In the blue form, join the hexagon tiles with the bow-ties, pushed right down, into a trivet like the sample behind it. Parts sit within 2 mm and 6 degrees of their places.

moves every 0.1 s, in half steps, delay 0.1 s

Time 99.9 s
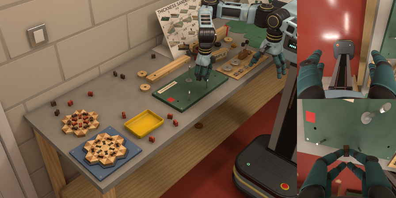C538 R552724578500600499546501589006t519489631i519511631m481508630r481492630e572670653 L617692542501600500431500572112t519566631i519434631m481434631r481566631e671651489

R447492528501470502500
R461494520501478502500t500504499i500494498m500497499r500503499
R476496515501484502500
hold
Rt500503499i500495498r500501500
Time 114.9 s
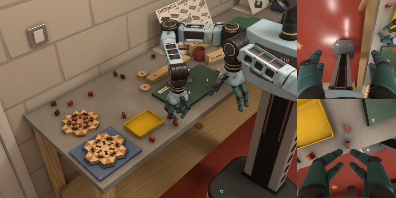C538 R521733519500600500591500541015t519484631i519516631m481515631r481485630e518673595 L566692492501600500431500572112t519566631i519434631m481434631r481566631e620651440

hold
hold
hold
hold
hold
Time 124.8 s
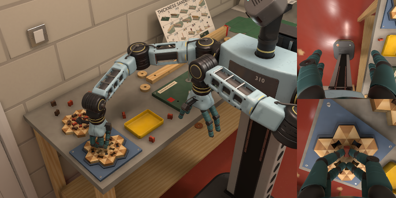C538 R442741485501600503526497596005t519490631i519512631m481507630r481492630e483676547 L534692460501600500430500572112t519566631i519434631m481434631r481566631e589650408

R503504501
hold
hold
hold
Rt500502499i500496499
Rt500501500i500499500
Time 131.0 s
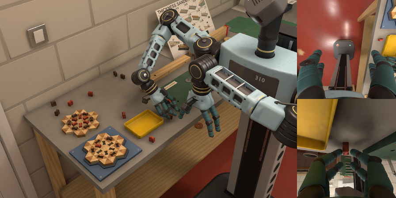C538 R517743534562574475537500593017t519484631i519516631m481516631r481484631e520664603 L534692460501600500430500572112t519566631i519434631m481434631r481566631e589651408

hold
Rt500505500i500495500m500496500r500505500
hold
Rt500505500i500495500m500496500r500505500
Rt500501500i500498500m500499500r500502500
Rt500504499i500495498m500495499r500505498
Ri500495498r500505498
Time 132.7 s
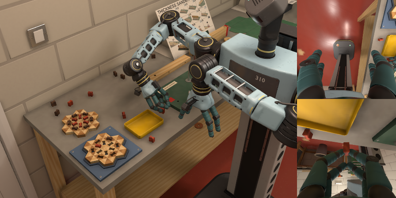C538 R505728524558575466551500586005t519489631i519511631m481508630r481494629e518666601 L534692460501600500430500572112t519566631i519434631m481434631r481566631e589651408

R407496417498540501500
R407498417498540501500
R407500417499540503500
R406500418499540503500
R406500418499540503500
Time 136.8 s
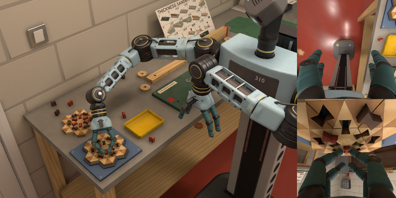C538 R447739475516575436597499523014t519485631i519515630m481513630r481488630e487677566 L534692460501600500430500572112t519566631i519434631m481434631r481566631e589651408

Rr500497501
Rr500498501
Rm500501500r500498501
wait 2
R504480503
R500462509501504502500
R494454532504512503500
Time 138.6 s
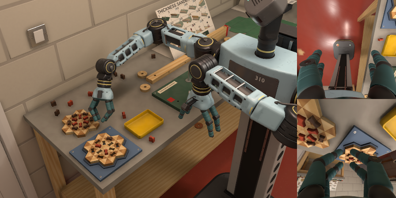C538 R439731517484586451596502473016t519484631i519516631m481516631r481484631e505669592 L534692460501600500430500572112t519566631i519434631m481434631r481566631e589651408

R503500636518544495500
R508500636517544493500
R512500636516542492500
R517500636516542492500
R520500634513542491500
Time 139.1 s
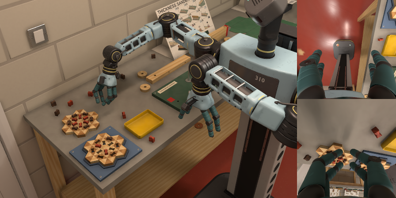C538 R439731546475591468583504444016t519484631i519516631m481516631r481484631e518667602 L534692460501600500430500572112t519566631i519434631m481434631r481566631e589651408

R525500634513542491500
R529500634514542488500e548488518
R534498634514542488500
R537500632514542488500
R541500630511544487500
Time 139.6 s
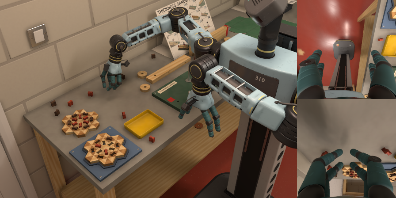C538 R444732576474596485562505422016t519484631i519516631m481516631r481484631e530663606 L534692460501600500430500572112t519566631i519434631m481434631r481566631e589651408

R544500628511544487500e533488507
R549498628510544486500
R552500626510542486500
R557500626508542485500
R559500622508544485500e519488501
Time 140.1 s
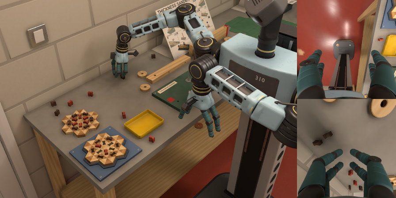C538 R454732607483598501532507405016t519484631i519516631m481516631r481484631e539659608 L534692460501600500430500572112t519566631i519434631m481434631r481566631e589651408

R565498620505544484500e517496502
R568498618505544484500e510496502
R570500617505542484500e507498501
R572500616503538485500e503502501
R572500616503528489500e504508503
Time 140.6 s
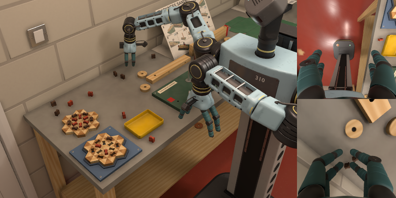C538 R467732631495600508503508400016t519484631i519516631m481516631r481484631e542658609 L534692460501600500430500572112t519566631i519434631m481434631r481566631e589651408

R572500616503518492500e504512503
R573502618e505522504
R573504615502504499500
R571510610
R564516597
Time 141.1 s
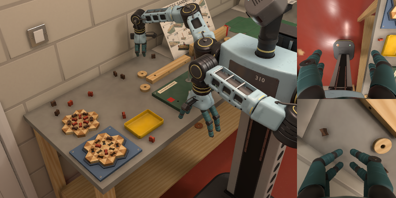C538 R482733656501600508490508401016t519484631i519516631m481516631r481484631e544661609 L534692460500600500430500572112t519566631i519434631m481434631r481566631e589651408

R553524576
R539532554
R523532531
R509526513
hold
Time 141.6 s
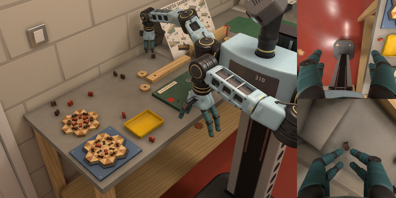C538 R493738672501600508489508401016t519484631i519516631m481516631r481484631e541668609 L534692460500600500430500572112t519566631i519434631m481434631r481566631e589651408

hold
hold
hold
R503516496
R503532496
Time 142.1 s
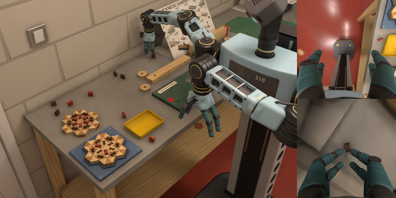C538 R493740672501600509490509401016t519484631i519516631m481516631r481484631e540669609 L534692460501600500430500572112t519566631i519434631m481434631r481566631e589651408

R503536496
R501528497
R503516496
hold
R504500498
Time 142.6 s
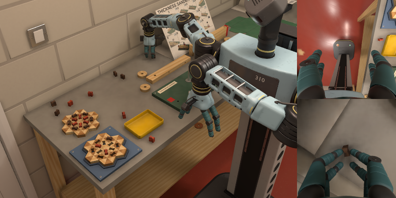C538 R493746672501600509490509401016t519484631i519516631m481516631r481484631e539672609 L534692460501600500430500572112t519566631i519434631m481434631r481566631e589651408

hold
hold
Rt500505500i500494500m500496500r500505500
hold
Rt500505500m500496500r500505500
Rt500502499i500496498m500497499r500504498
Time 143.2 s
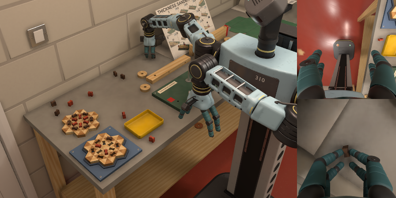C538 R493747672501600509490509401009t519487631i519512631m481513631r481487631e540672609 L534692460501600500430500572112t519566631i519434631m481434631r481566631e589651408

R502494499t500503499i500494498m500496499r500505498
R502480499t500503499m500496499
R501460497498498501500r500503499
R496436488498496501500
R487420475500492500500t500503499
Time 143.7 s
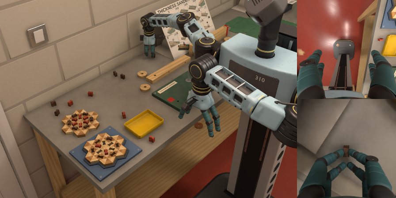C538 R493744672501600509490509401005t519489631i519510631m481508630r481493629e540671609 L534692460501600500430500572112t519566631i519434631m481434631r481566631e589651408

R465428446500484500500e523456501
R445448416500476500500
R428472393498470501500
R427486385498468501500
R427494378498466501500
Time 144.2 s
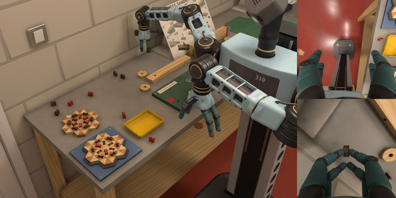C538 R483731657500600509505509401005t519489631i519510631m481508630r481493629e545660609 L535692460501600500430500572112t519566631i519434631m481434631r481566631e589651408

R433498375498466501500
R438498372498466501500e485492497
R440500371498466501500e478498496
R443500369498468501500e473500496
R448500369498468501500e468498494
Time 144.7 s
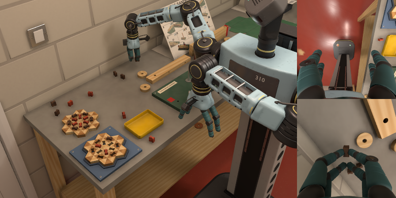C538 R468730631497600509529510405005t519489631i519510631m481508630r481493629e541657608 L534692460501600500430500572112t519566631i519434631m481434631r481566631e589651408

R451498368497468499500e462500493
R456498367497466499500e460504492
R461498365498466501500e454506490
R466498365498468501500e452510489
R469500363498468501500
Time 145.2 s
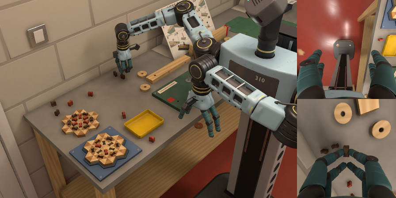C538 R458730605496600508549509414005t519489631i519510631m481508630r481493629e535657607 L534692460501600500430500572112t519566631i519434631m481434631r481566631e589651408

R472498364498468501500
R475498362498466501500
R480498362500466500500
R484500362500468500500
R487500362498468501500
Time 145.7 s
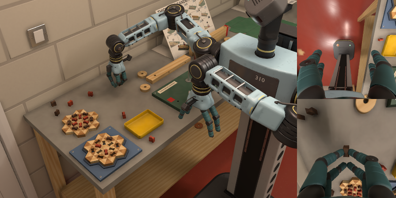C538 R451730575494600507569509428005t519489631i519510631m481508630r481493629e523659603 L534692460501600500430500572112t519566631i519434631m481434631r481566631e589651408

R493498361498466501500
R495498361498466501500
R499498360498466501500
R503498359498466501500
R508498360498466501500
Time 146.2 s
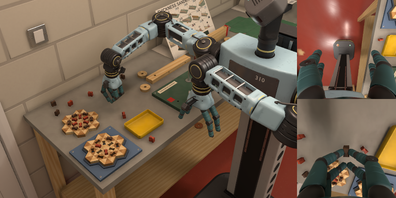C538 R449730545493600505585509447005t519489631i519510631m481508630r481493629e508664594 L534692460501600500430500572112t519566631i519434631m481434631r481566631e589650408

R513498360500466500500
R516498361498466501500
R518498362498464501500
R523498362498464501500e447528411
R528502364500464500500e453528405
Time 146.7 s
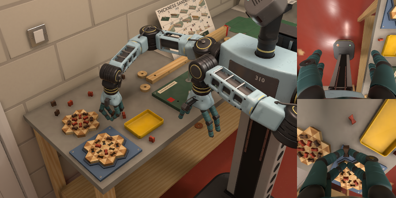C538 R451730512491600503596509473005t519489631i519510631m481508630r481493629e492674575 L534692460501600500430500572112t519566631i519434631m481434631r481566631e589650408

R530506372498466501500e460522406
R530514385498468501500
R527522409498474501500
R519528433498480501500
R512530462
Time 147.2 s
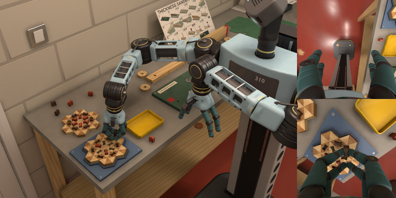C538 R456733488491600501600509495005t519489631i519510631m481508630r481493629e486678560 L534692460501600500430500572112t519566631i519434631m481434631r481566631e589651408

R507524483
R505514497
R504506500
hold
hold
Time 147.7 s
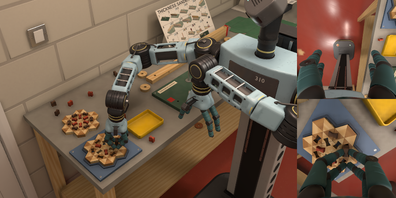C538 R457738483491600500600509500005t519489631i519510631m481508630r481493629e485680556 L534692460501600500430500572112t519566631i519434631m481434631r481566631e589651408

hold
R503500501501486497500
R505500502503472496500
R507502501502462495500
R507502501502462495500
R504502500500474496500
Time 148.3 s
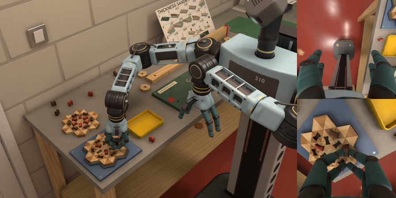C538 R458738483493600500599507513005t519489631i519510631m481508630r481493629e485680556 L534692460501600500430500572112t519566631i519434631m481434631r481566631e589651408

R504500500
R504498500500496500500
hold
hold
hold
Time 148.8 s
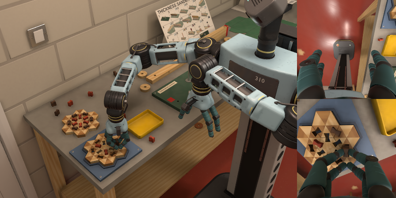C538 R458739483495600499597505524005t519489631i519510631m481508630r481493629e485680556 L534692460501600500430500572112t519566631i519434631m481434631r481566631e589651408

R502500499
R502502499
R503504501
R503506501
R503506501
R503508501
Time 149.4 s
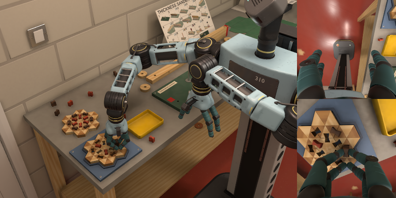C538 R458740483495600499597505524005t519489631i519510631m481508630r481493629e485681556 L534692460501600500430500572112t519566631i519434631m481434631r481566631e589651408

R503508501
R504508500
R504506500
R504506500
hold
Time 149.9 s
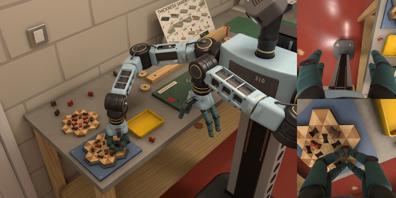C538 R458741483495600499597505524005t519489631i519510631m481508630r481493629e485681556 L534692460501600500430500572112t519566631i519434631m481434631r481566631e589651408

hold
R502498499
hold
hold
Ri500496499
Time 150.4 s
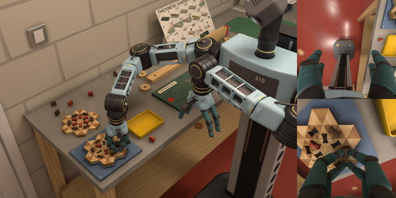C538 R458742483495600499597505524005t519489631i519510631m481508630r481493629e485681556 L534692460501600500430500572112t519566631i519434631m481434631r481566631e589651408

R503498501t500501500i500499500
Rt500499500i500501500m500501500r500499500
Rt500497500i500503500m500504500r500496500
Rt500496500i500504500m500505500r500495500
hold
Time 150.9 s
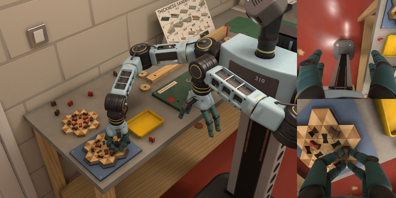C538 R458742483495600499597505524009t519487631i519512631m481510630r481491629e485681556 L534692460501600500430500572112t519566631i519434631m481434631r481566631e589651408

Ri500503500
hold
Ri500502500
Ri500502500
hold
Ri500501500
hold
Ri500499500
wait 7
Ri500501500
Rr500499501
Rm500501501r500498501
hold
hold
hold
hold
hold
R504480500500498500500
R508464503500496500500
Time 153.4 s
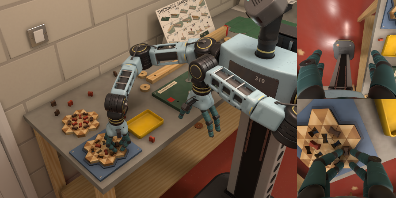C538 R458741483495600499597505524015t519484631i519516631m481514631r481486630e485681556 L534692460501600500430500572112t519566631i519434631m481434631r481566631e589651408

R527456508500486500500m500501500r500499500
R549460515502476499500
R568468523502466499500r500498501
R582478527501460497500m500501500
R589488528503456496500
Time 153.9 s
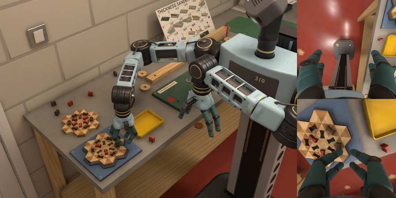C538 R466734486495600499592505538015t519484631i519516631m481515631r481485631e486679560 L534692460501600500430500572112t519566631i519434631m481434631r481566631e589651408

R590494530502454495500
R590500530502454495500
R590504530502454495500
R587510529503456496500
R581514525503460496500
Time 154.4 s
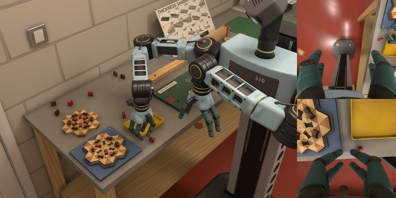C538 R485734492498600498574503567015t519484631i519516631m481516631r481484631e489677569 L534692460501600500430500572112t519566631i519434631m481434631r481566631e589651408

R567522521503468496500
R551528516503476496500
R532528510501484497500
R516524505
R507514501
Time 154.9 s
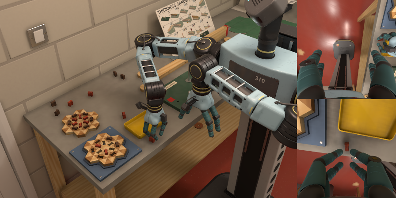C538 R497739496499600499559501581015t519484631i519516631m481516631r481484631e490678572 L534692460501600500430500572112t519566631i519434631m481434631r481566631e589651408

hold
hold
hold
R501514502
R501528502503502501500
R501534502
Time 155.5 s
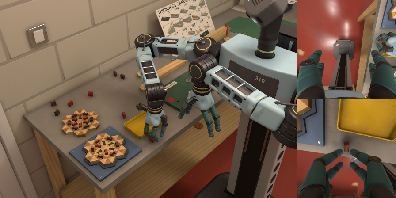C538 R497741496500600499559501581015t519484631i519516631m481516631r481484631e490678572 L534692460501600500430500572112t519566631i519434631m481434631r481566631e589651408

R503528501
R503516501
hold
hold
hold
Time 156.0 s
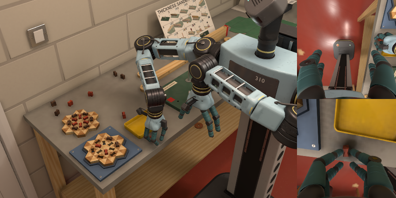C538 R497746496500600501559500580015t519484631i519516631m481516631r481484631e490680571 L534692460501600500430500572112t519566631i519434631m481434631r481566631e589651408

Rt500505500i500495500m500495500r500505500
hold
Rt500505500i500495500r500505500
Rt500503499i500496499m500496499r500505499
R503490501t500504498i500495498m500496498r500505498
R503476501i500494498m500495499r500505498
